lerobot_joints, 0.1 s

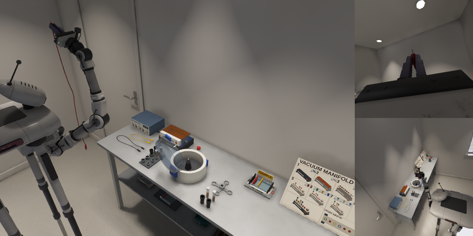R joints 53 117 -12 75 -13 40 -9, 414 16 948, -20 80 57, 97 24 0, 11. Torso joints 672. Base. Camera -144 -1328 1177, 64 56 -52, 65 -76 -1
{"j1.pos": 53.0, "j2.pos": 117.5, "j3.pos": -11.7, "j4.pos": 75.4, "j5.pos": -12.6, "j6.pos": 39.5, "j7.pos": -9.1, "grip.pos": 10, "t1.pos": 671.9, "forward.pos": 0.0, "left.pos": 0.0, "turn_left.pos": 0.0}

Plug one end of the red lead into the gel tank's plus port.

{"j1.pos": 53.0, "j2.pos": 117.4, "j3.pos": -11.8, "j4.pos": 75.4, "j5.pos": -12.6, "j6.pos": 39.5, "j7.pos": -9.1, "grip.pos": 0, "t1.pos": 671.9, "forward.pos": -3.2, "left.pos": 17.4, "turn_left.pos": 0.0}
